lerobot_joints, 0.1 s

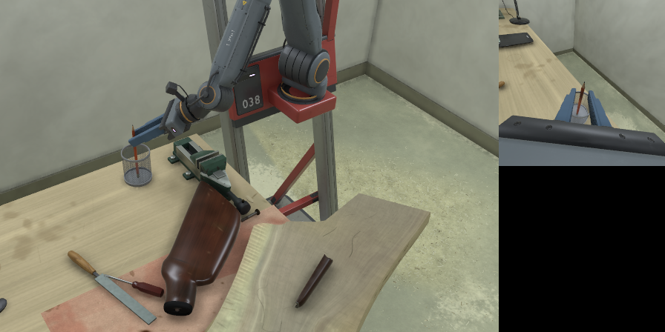R joints 75 14 133 -94 43 137, 4 -555 149, -55 -60 -58, -74 67 0, 30. Torso joints 618. Camera 1248 -1094 1141, -62 47 -63, 58 82 4
{"j1.pos": 74.8, "j2.pos": 13.7, "j3.pos": 133.1, "j4.pos": -94.1, "j5.pos": 43.4, "j6.pos": 137.5, "grip.pos": 23, "t1.pos": 617.9}

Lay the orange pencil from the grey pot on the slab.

{"j1.pos": 74.8, "j2.pos": 13.7, "j3.pos": 133.0, "j4.pos": -94.1, "j5.pos": 43.4, "j6.pos": 137.5, "grip.pos": 20, "t1.pos": 617.9}
